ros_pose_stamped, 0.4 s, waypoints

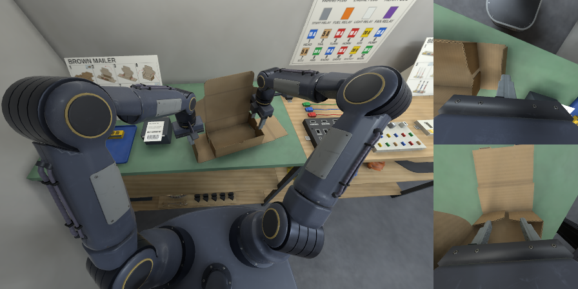R 519 -279 84, 1 0 -100, -98 -19 -1, 63. L 449 34 86, 0 0 -100, -17 98 0, 0. Base. Head -9 56. Camera 40 -12 652, 55 -9 -83, -16 -99 0
right_pose: {position: {x: 0.5194, y: -0.2793, z: 0.0841}, orientation: {x: -0.772, y: 0.636, z: -0.006, w: 0.003}}
right_gripper: {position: 0.0629}
left_pose: {position: {x: 0.4485, y: 0.0335, z: 0.0859}, orientation: {x: 0.087, y: -0.996, z: 0.000, w: 0.000}}
left_gripper: {position: 0.0000}
base: {forward: 0.0000, left: 0.0000, turn_left: 0.000}
head: {pan: -0.158, tilt: 0.979}

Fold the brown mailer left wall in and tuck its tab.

right_pose: {position: {x: 0.5187, y: -0.2790, z: 0.0752}, orientation: {x: -0.773, y: 0.634, z: 0.000, w: -0.001}}
right_gripper: {position: 0.0635}
left_pose: {position: {x: 0.4717, y: 0.0385, z: 0.0384}, orientation: {x: 0.087, y: -0.996, z: 0.001, w: -0.001}}
left_gripper: {position: 0.0001}
base: {forward: -0.0001, left: 0.0001, turn_left: 0.001}
head: {pan: -0.160, tilt: 0.978}
